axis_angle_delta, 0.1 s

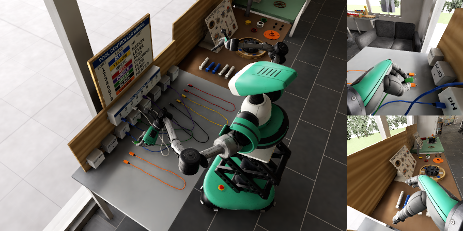R 495 -399 264, 70 1 -71, 1 -100 0, 96, tips 15 -12 123, 21 106 124, 4 106 125, -13 107 122, -28 104 102. L 555 430 117, 59 24 -77, 38 -93 0, 2, tips 16 -36 124, 16 -61 125, 7 -44 64, -10 -42 58, -22 -42 52. Base. Camera -14 975 1353, 32 -52 -79, -85 -53 0

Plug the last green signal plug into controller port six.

right position: 0.0 0.0 0.0; thumb: 0.0 0.0 0.0; index: 0.0 0.0 0.0; middle: 0.0 0.0 0.0; ring: 0.0 0.0 0.0; little: 0.0 0.0 0.0
left position: -0.5 -0.2 5.2; rotation: 0.04 0.25 -0.97 0.6; gripper: 0.0; thumb: 0.0 -0.8 -0.2; index: 0.1 0.8 -0.2; middle: 0.0 0.0 0.0; ring: 0.0 0.0 -0.1; little: 0.1 0.1 0.0
base: 0.0 0.0 0.0
